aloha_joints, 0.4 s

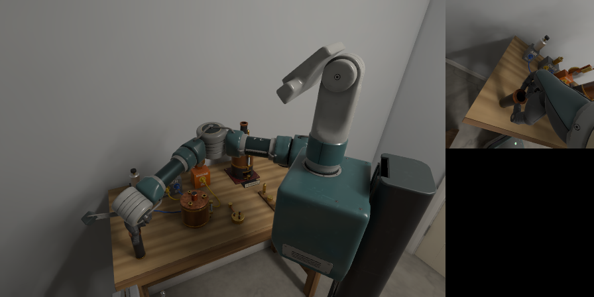R joints 91 -8 -98 81 -117 104 -51, 514 167 98, 1 4 -100, 76 -66 -2, 20, tips 16 21 106, 17 69 108, 7 43 75, -10 40 66, -21 39 60. Torso joints 686. Base. Camera 20 494 701, 43 -76 -49, -87 -50 0
[1.580, -0.136, -1.704, 1.415, -2.046, 1.820, -0.899, 0.21, 0.016, 0.021, 0.106, 0.017, 0.069, 0.108, 0.007, 0.043, 0.075, -0.010, 0.040, 0.066, -0.021, 0.039, 0.060, 0.686, 0.000, 0.000, 0.000]

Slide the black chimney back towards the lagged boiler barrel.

[1.580, -0.137, -1.705, 1.414, -2.045, 1.820, -0.899, 0.17, 0.016, 0.024, 0.106, 0.017, 0.066, 0.106, 0.007, 0.043, 0.071, -0.010, 0.040, 0.063, -0.021, 0.039, 0.056, 0.686, 0.000, 0.000, 0.000]
